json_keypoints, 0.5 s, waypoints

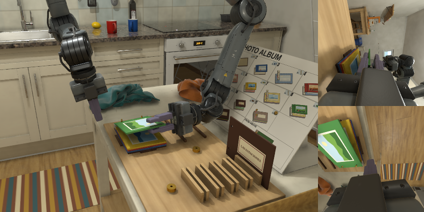R 308 -39 907, -6 20 -98, 33 -92 -21, 0. L 367 127 902, 46 -89 -2, -23 -14 96, 20. Base. Camera 1111 114 1283, -92 4 -40, 4 100 1
{"right": {"points": [315.5, -62.5, 1024.2, 304.5, -29.7, 908.8, 311.0, -48.2, 904.7]}, "left": {"points": [312.2, 233.3, 904.5, 362.8, 124.0, 921.5, 371.8, 129.5, 883.1]}, "base": [0.0, 0.0, 0.000]}

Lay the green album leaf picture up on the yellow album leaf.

{"left": {"points": [312.2, 233.3, 904.5, 358.8, 121.6, 939.0, 375.9, 131.9, 865.6]}, "base": [0.1, -0.2, 0.000]}
